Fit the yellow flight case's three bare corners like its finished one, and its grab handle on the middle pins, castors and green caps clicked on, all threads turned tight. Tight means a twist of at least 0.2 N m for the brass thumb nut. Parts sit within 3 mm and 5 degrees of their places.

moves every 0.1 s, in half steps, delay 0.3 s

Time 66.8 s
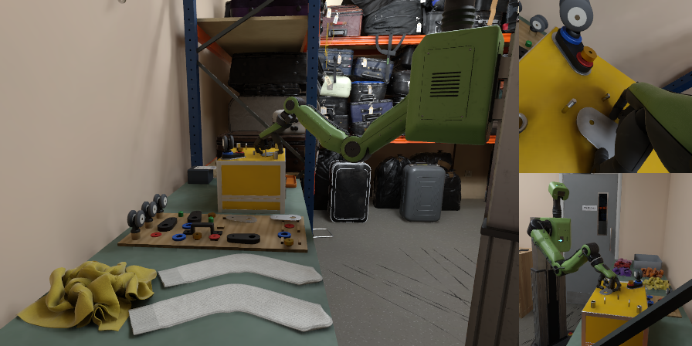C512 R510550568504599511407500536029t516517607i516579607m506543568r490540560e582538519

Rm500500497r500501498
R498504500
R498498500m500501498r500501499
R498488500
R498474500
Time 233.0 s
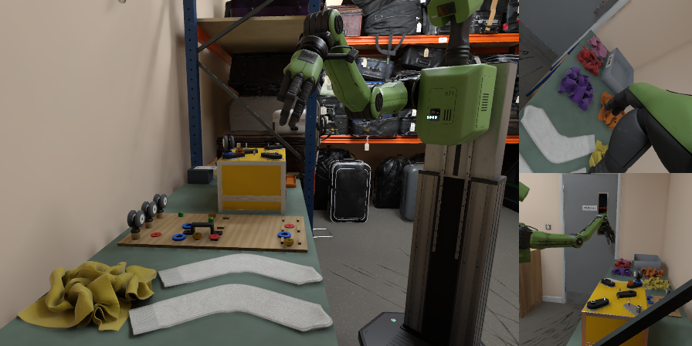C512 R513508418469595509473500404096t515488623i524606624m506606625r490540566e572500484

B500500417
B500500418
B500500419
B500500422
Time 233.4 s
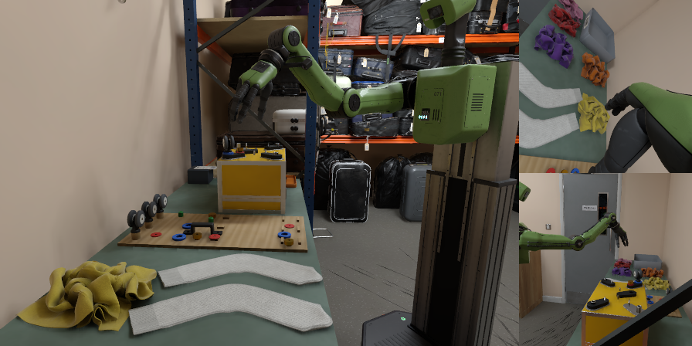C512 R491508460472595516450500413096t515488623i524606624m506606625r490540566e564500509

B500500424
B500500429
B500500433
B500500437
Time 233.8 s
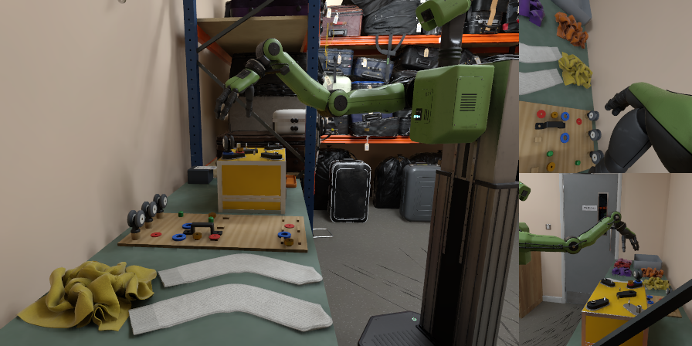C512 R481508505477595522431500428096t515488623i524606624m506606625r490540566e563500534

B500500443
B500500450
R498498498 B500500456
B500500463
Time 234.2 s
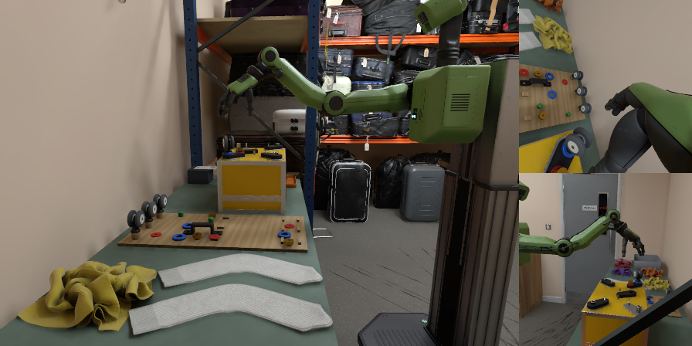C512 R480508544482595527417500444096t515488623i524606624m506606625r490540566e568500555

B500500470
B500500478
R498500498 B500500485
R499500496 B500500493
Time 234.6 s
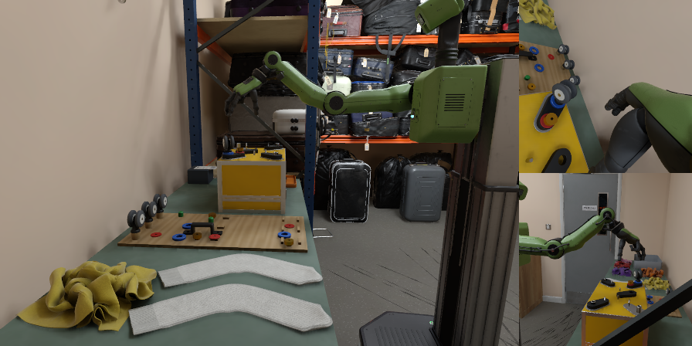C512 R485508569486595529410500456096t515488623i524606624m506606625r490540566e573500569

hold
hold
hold
hold
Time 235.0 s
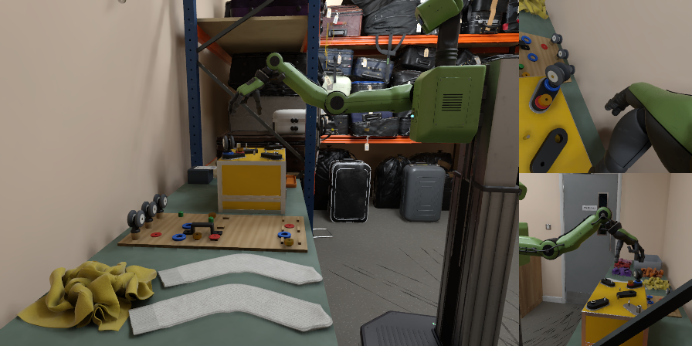C512 R487508578488595529408500460096t515488623i524606624m506606625r490540566e575499573

R500500500
R500506500
R500522500
R500548500498498500500
R502576502
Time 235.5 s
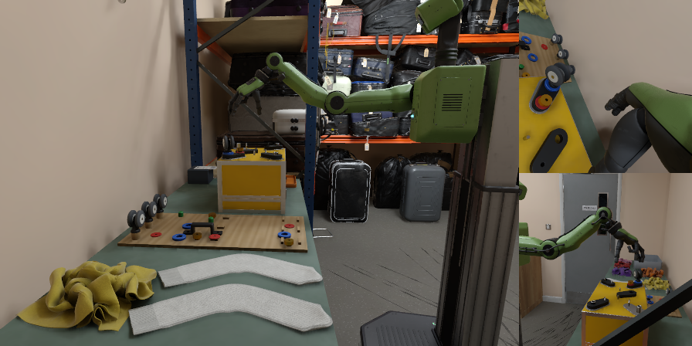C512 R487508577488595529408500460096t515488623i524606624m506606625r490540566e575499573

R502594502498498500500
R502590502
R502570500
R502542500
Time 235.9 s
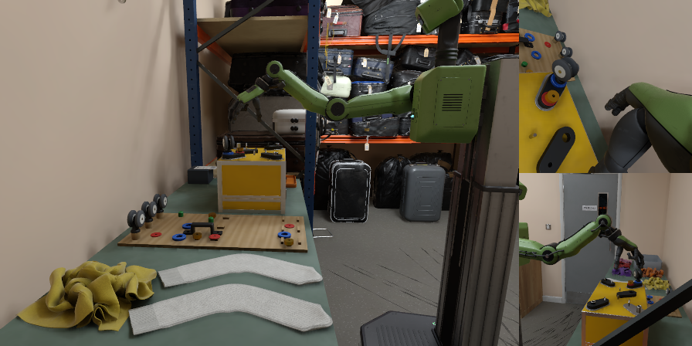C512 R487518577487595528409500460096t515488623i524606624m506606625r490540566e576508573

R502518500500500500500
R500506500
hold
hold
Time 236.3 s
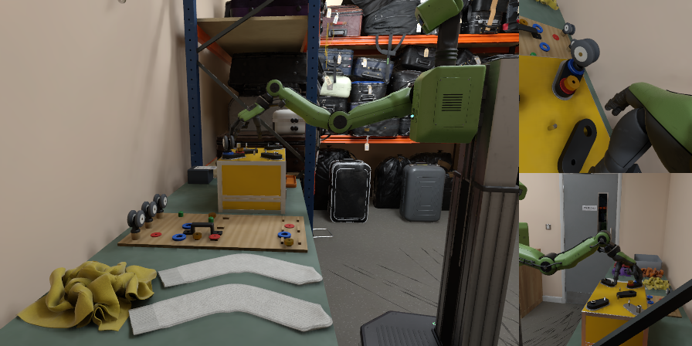C512 R487533578487595528409500459096t515488623i524606624m506606625r490540566e579518572

hold
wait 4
R500508500
R500518500
R502532500498502500500
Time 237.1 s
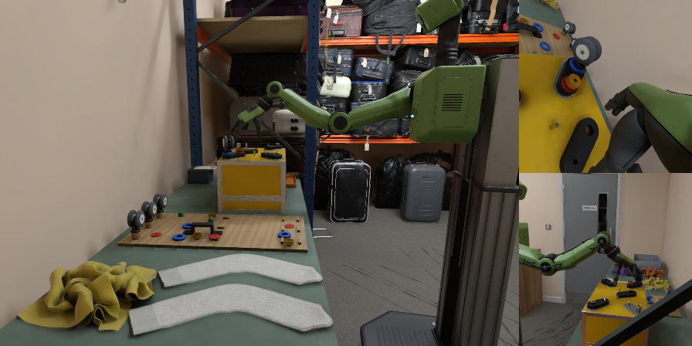C512 R487534578487595528409500459096t515488623i524606624m506606625r490540566e579519572

R502542502
R500540502
R500532500
R500520500
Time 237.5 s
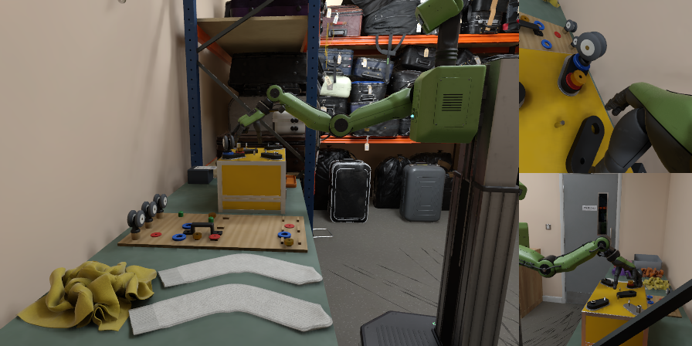C512 R488539578488596527409500460096t515488623i524606624m506606625r490540566e580521572

R500512500
hold
hold
hold
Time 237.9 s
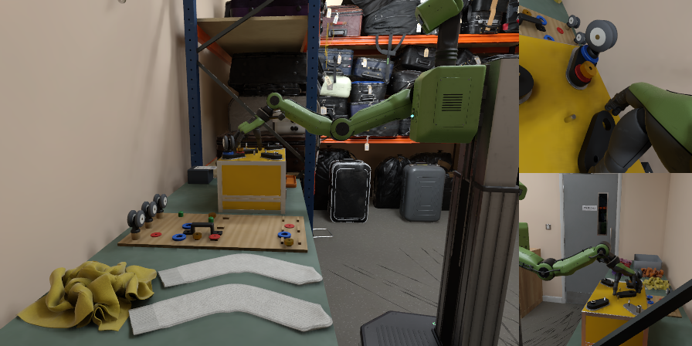C512 R487545578488596527409499460096t515488623i524606624m506606625r490540566e581525572

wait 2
Rt500511502i500492501m500495500
hold
Ri500493501m500495500
Rt500500501i500499501m500495500
Rt500502501i500497501m500499500
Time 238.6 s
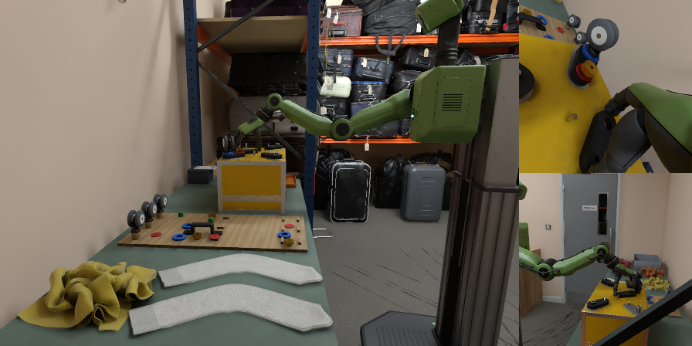C512 R487545578488596527409499460094t515493624i524601625m506603625r490540566e581525572

Rt500514501i500492501m500496500r500500499
Rt501527502i499487502m500492501r500500497
Rt501535500i499483502m500486500
R500498500t501532500i499482502m500485500r500500497
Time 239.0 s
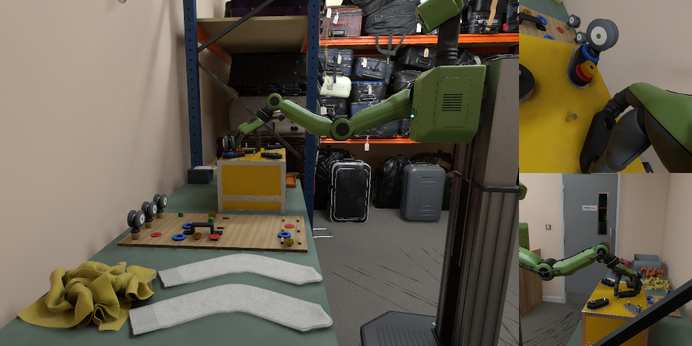C512 R487545578488596527409499460092t515493624i524600625m506600625r490540566e581525572

R500492500i498481502r500500497
R500478500
R500458498r500500497
R500448498
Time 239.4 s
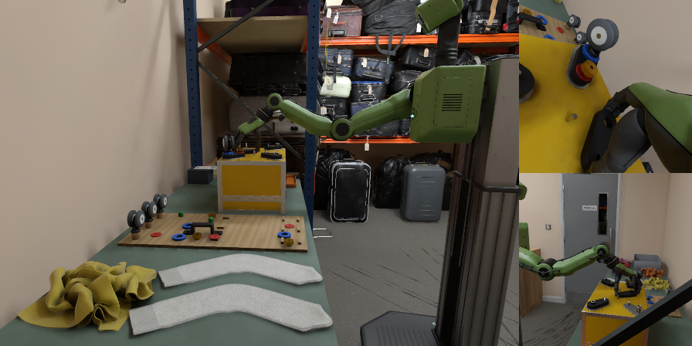C512 R487545578488596527409500460089t515496625i525600625m506600625r490540562e581525572

R502456498t502532500i498482502r500501497
R502474500
R500488500
Rr500501499
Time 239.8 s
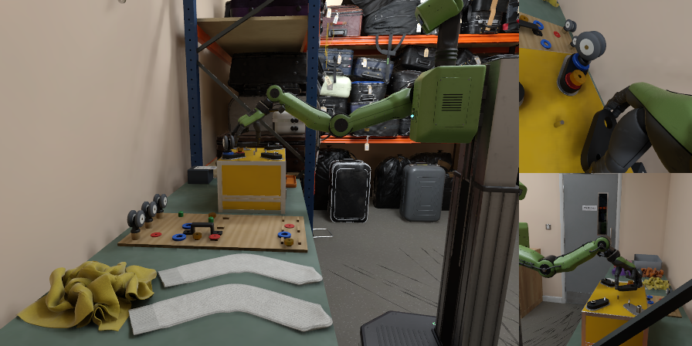C512 R487537578488595527408499460089t515496624i524600625m506600625r490541559e580521572

hold
hold
Rr499501499
hold
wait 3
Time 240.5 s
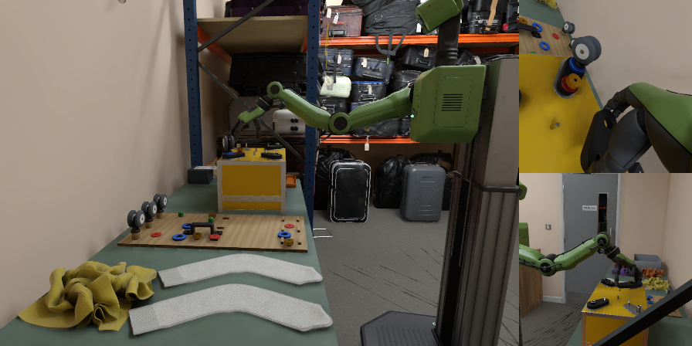C512 R488534578488595527408500460089t515496624i524600625m506600625r490543556e579519572

R500500502
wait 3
R502488500
R500474500
R500450500502500500500
R500430498
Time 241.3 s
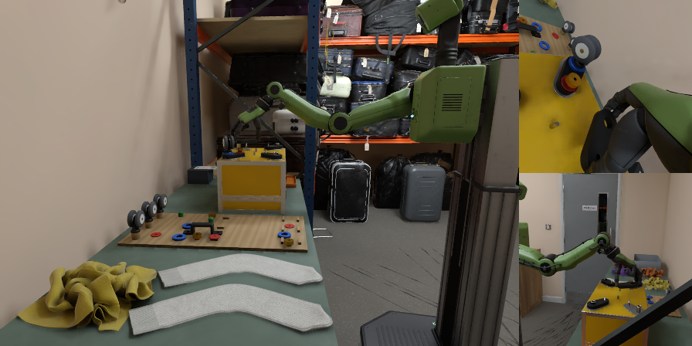C512 R487534578488595527408500460089t515496624i524600625m506600625r489543556e579519573

R500420498
R500426498502502500500
R500446500
R502468500
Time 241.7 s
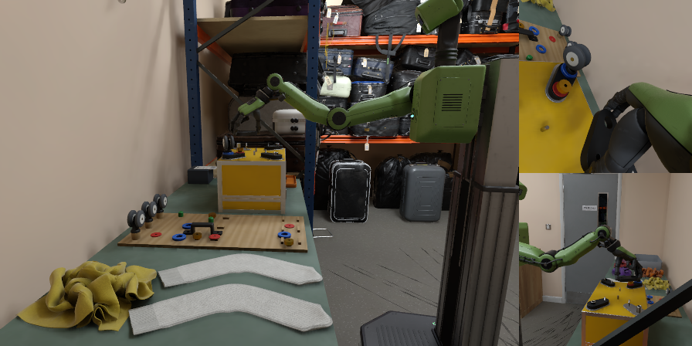C512 R487524578488595528408500460089t515496624i524600625m506600625r489543556e577513573

R500486500
hold
R500498500
hold
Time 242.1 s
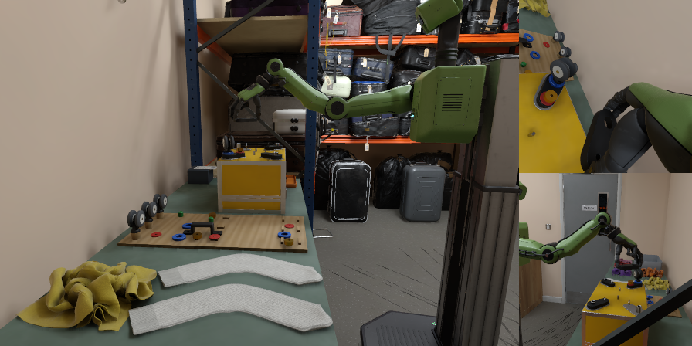C512 R488512578488595529408500460089t515496624i524600625m506600625r489543556e575504573

hold
B500500505
B500500515
B500500527
R499500496t500531500i497481502m501485500 B500500538
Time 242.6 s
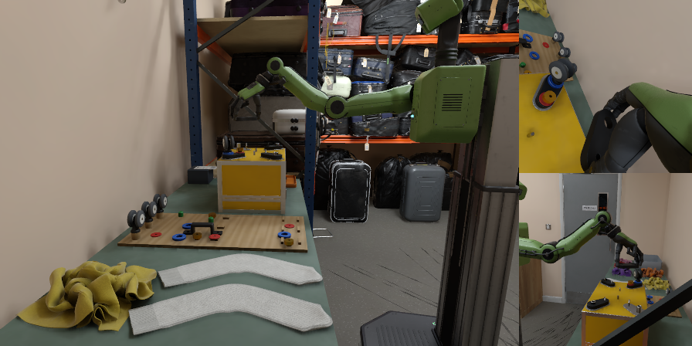C512 R488512578488595529408500461089t515496624i524600625m506600625r489543556e575504573

R499500494 B500500548
B500500556
B500500563
B500500568
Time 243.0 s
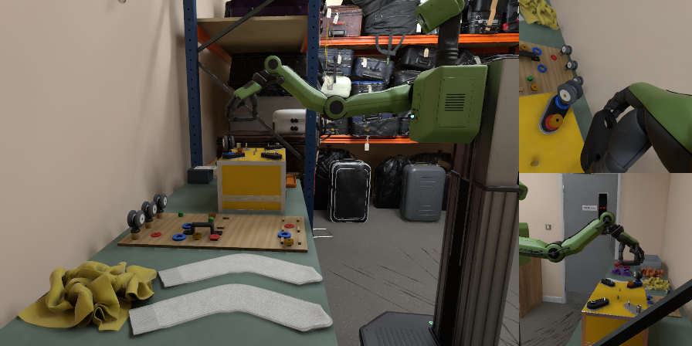C512 R483512561485595527412500452089t515496624i524600625m506600625r489543556e572504567

R500500498 B500500573
B500500577
B500500579
B500500579
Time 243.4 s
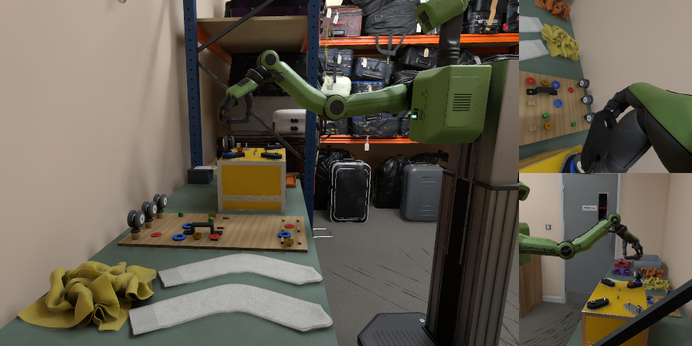C512 R480512525480595524423500436089t515496624i524600625m506600625r489543556e566504548

B500500577
B500500574
R500498500500500500500 B500500570
B500500563
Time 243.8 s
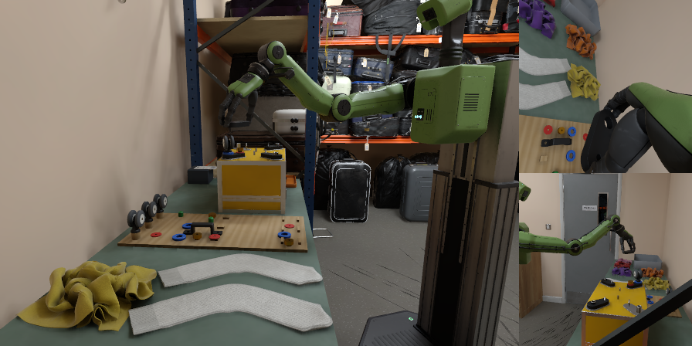C512 R487512475475595518443500418089t515496624i524600625m506600625r489543556e564504518

B500500555
R502500502 B500500547
B500500538
B500500527
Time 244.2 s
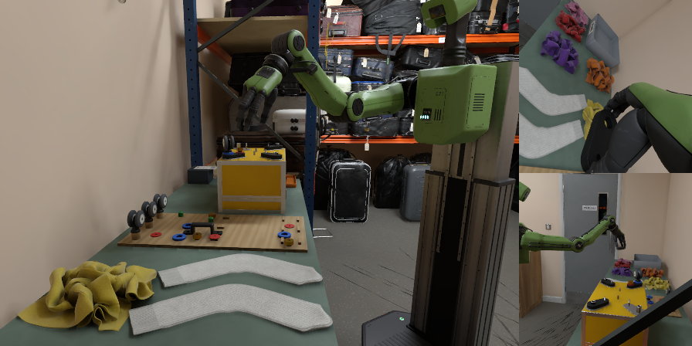C512 R500512440472595513460500408089t515496624i524600625m506600625r489543556e567503498

R500498502 B500500516
R499498506t502532500i498482502
hold
hold
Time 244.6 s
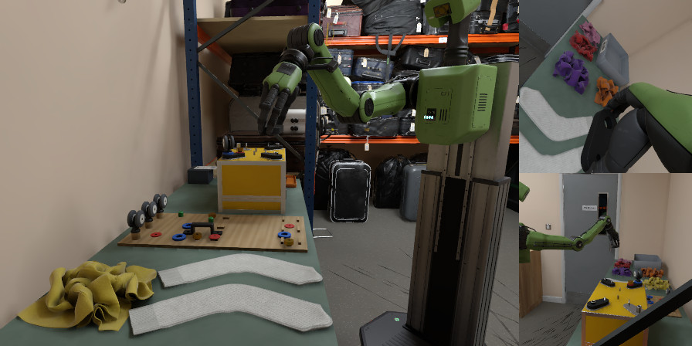C512 R508512427471595510468500405089t515496624i524600625m506600625r489543556e570503490

R500500498
hold
hold
hold
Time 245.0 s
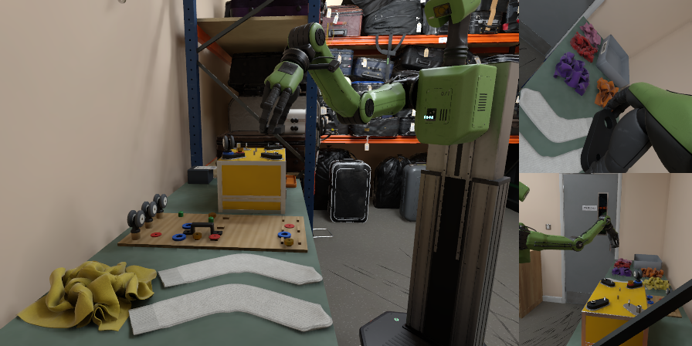C512 R508512427470595510468500405089t515496624i524600625m506600625r489543556e570504489

R490502511500504498500
R480504525500508498500
R463508547499516496500
R446512569499524494500
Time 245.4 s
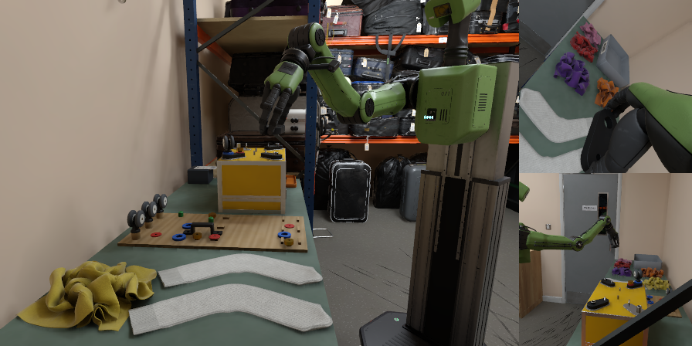C512 R507512427471595511467501406089t515496624i524600625m506600625r489543556e569503489

R438514582499528492500
R439514588499530492500
R442512591499530494500
R444510593499530494500
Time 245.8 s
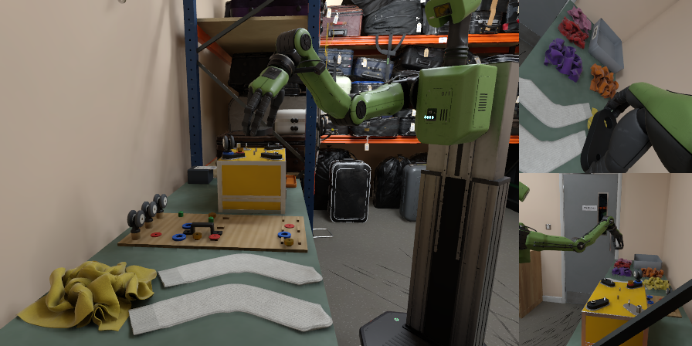C512 R499514439476596514455501411089t515496624i524600625m506600625r489543556e566505494

R448508594499530494500
R450508598499530494500
R453508600499530496500
R457506601499530496500
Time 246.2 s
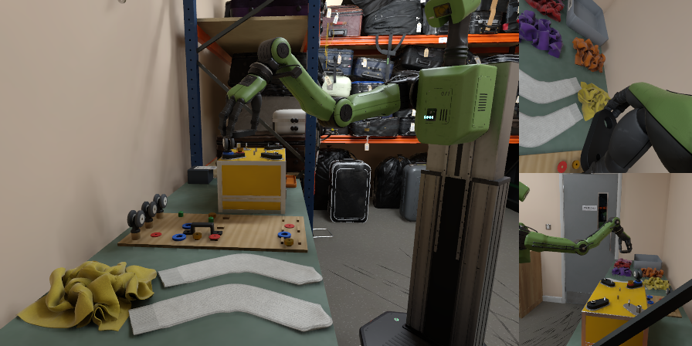C512 R487517458485597518436504424089t515496624i524600625m506600625r489543556e559507503

R461504601499532496500
R463502604499532496500
R466502606498530498500
R470502607498530498500
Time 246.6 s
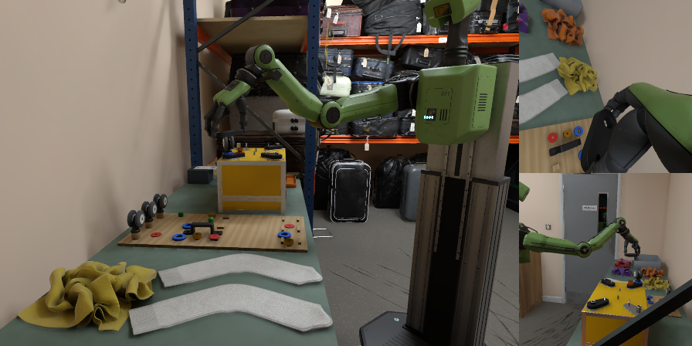C512 R477518480493598519420506441089t515496624i524600625m506600625r489543556e553508514

R477500606498532498500
R481498606498532498500
R482496609500532500500
R487494607500532500500
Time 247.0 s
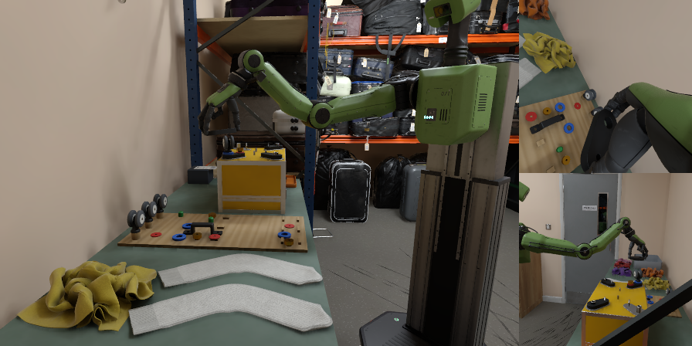C512 R470519505500598518407507465089t515496624i524600625m506600625r489543556e548509529

R491494608500532500500
R492492610500532502500
R496490609500532502500
R503488607498532502500
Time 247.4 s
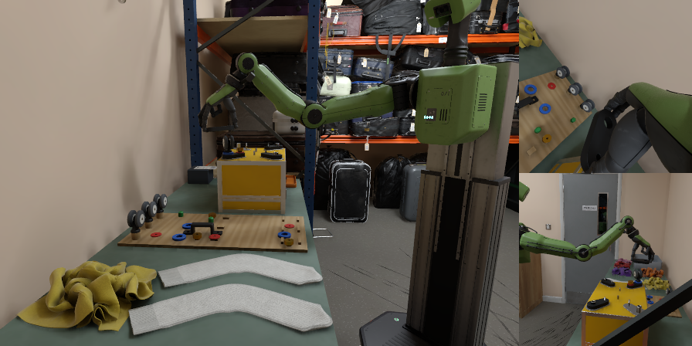C512 R467518526505598517401507485089t515496624i524600625m506600625r489543556e546509538

R507486608500534502500
R509484606499532504500
R511482605499532504500
R515480605499532504500
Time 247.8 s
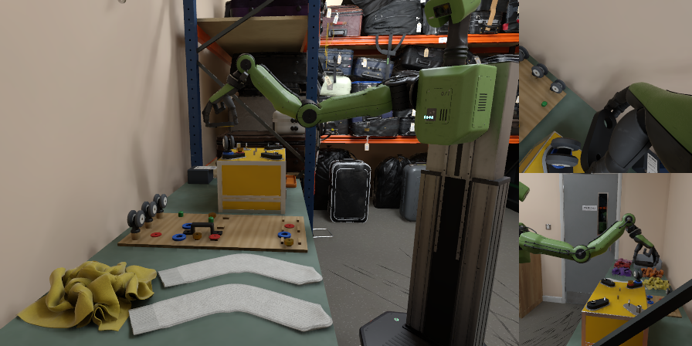C512 R466515552507599514401506513089t515496624i524600625m506600625r489543556e545508555

R519478606499534504500
R524476602499534506500
R528474601501532506500
R530472599501532506500
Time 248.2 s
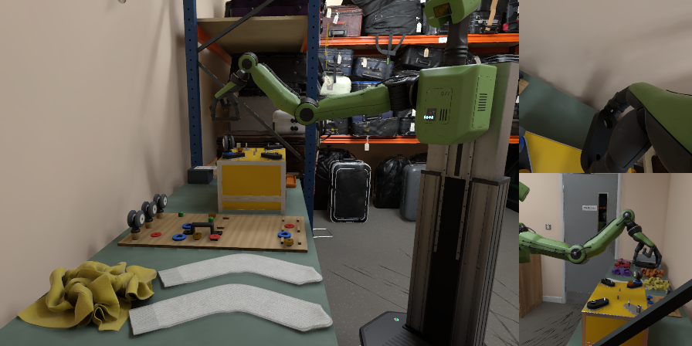C512 R469511572507599512406503534089t515496624i524600625m506600625r489543556e546507564

R534470598501532506500
R535474592501532506500
R530496575504528503500
R524524556504524499500
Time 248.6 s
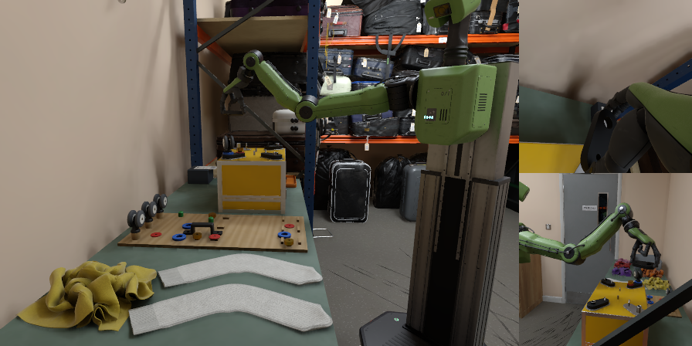C512 R474506595505599510417499556089t515496624i524600625m506600625r489543556e549504577

R512560530507520491500
R503586510508516487500
R500588500508510487500
R500576498506506489500
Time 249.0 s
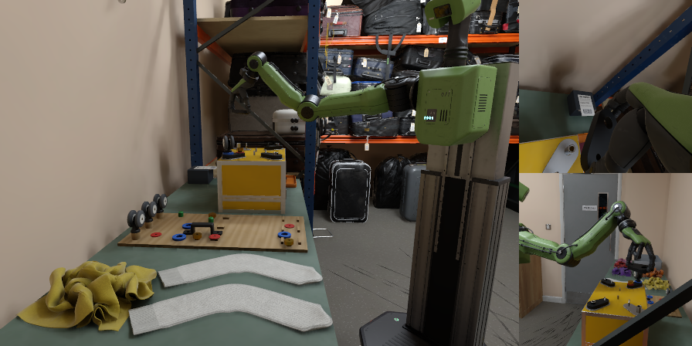C512 R480510610508599511431497573089t515496624i524600625m506600625r489543556e553506587

R500548500503504494500
R502524498
R502508498
R500500498500500500500
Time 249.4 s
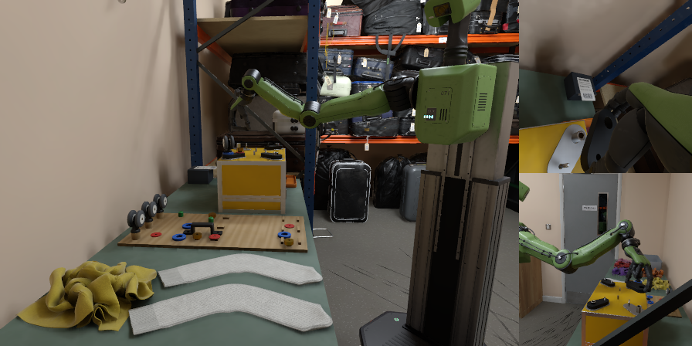C512 R480525610516598515435499576089t515496624i524600625m506600625r489543556e554511587

hold
hold
hold
hold
hold
